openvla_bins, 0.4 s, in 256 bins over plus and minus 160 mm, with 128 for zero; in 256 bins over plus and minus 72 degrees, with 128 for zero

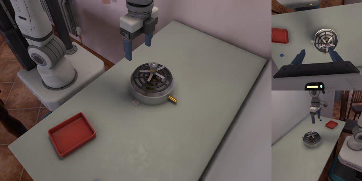R 9 -132 574, -1 62 79, 66 -58 47, 82. Camera 604, 1 -62 -79

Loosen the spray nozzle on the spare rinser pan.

180 129 149 128 128 128 100
